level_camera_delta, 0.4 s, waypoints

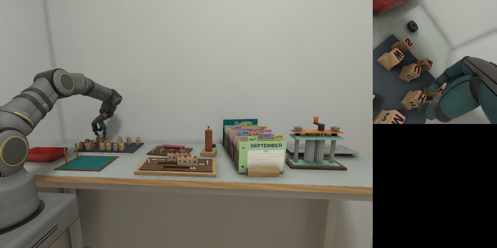R -436 231 989, 5 98 17, -96 0 28, 13, tips 13 21 105, 13 57 105, 5 36 62. Base. Camera 292, 0 18 98, 100 2 0

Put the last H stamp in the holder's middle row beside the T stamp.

R500522501501499500501t500499499i500501500m500500500 B500500500
